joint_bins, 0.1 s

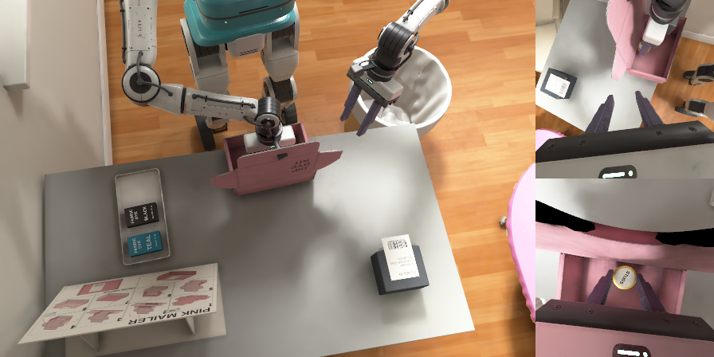R joints 69 19 -92 87 58 -77 76, 509 -59 812, 22 -2 -97, -7 -100 0, 52. L joints 67 48 -61 108 77 -84 -14, 505 161 987, 25 -28 -93, -92 -38 -13, 50. Torso joints 401. Base. Camera 953 -232 2083, -31 12 -94, 29 96 2

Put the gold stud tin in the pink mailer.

125 127 127 125 126 131 127 99 128 128 128 128 128 128 128 100 128 128 128 128
